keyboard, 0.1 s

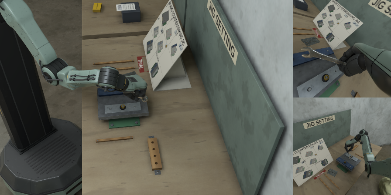R -59 1101 1129, 0 99 11, 77 -7 63, 0, tips 20 57 145, 30 64 149, 7 63 147, -14 52 67. Base. Camera 1223, 0 70 72, 100 0 0

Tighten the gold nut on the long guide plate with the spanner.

> a11 f2 w7 e3
